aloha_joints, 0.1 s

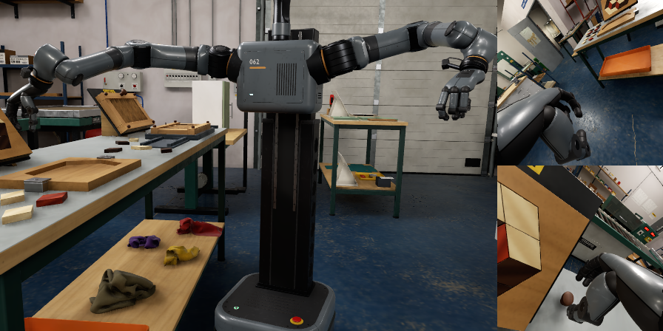R joints 65 82 -78 74 63 -80 101, 594 -626 949, 0 1 -100, 3 -100 -1, 46, tips 17 16 123, 26 78 125, 6 78 125, -13 40 67. L joints 85 147 -98 118 132 -54 -50, 322 548 995, 1 0 -100, -91 42 -1, 12, tips 18 -27 107, 26 -66 109, 6 -44 75, -13 -40 67. Torso joints 617. Base. Camera 1506 456 1051, -92 -36 -17, -37 93 2
[1.481, 2.563, -1.711, 2.067, 2.308, -0.950, -0.877, 0.12, 0.018, -0.027, 0.107, 0.026, -0.066, 0.109, 0.006, -0.044, 0.075, -0.013, -0.040, 0.067, 1.140, 1.430, -1.361, 1.295, 1.102, -1.392, 1.769, 0.48, 0.017, 0.016, 0.123, 0.026, 0.078, 0.125, 0.006, 0.078, 0.125, -0.013, 0.040, 0.067, 0.617, 0.000, 0.000, 0.000]

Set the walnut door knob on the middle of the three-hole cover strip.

[1.481, 2.564, -1.709, 2.068, 2.308, -0.953, -0.876, 0.12, 0.018, -0.027, 0.107, 0.026, -0.066, 0.109, 0.006, -0.043, 0.074, -0.013, -0.040, 0.067, 1.104, 1.412, -1.364, 1.285, 1.082, -1.356, 1.797, 0.48, 0.017, 0.015, 0.124, 0.027, 0.078, 0.124, 0.006, 0.077, 0.125, -0.013, 0.040, 0.067, 0.617, 0.000, 0.000, 0.000]
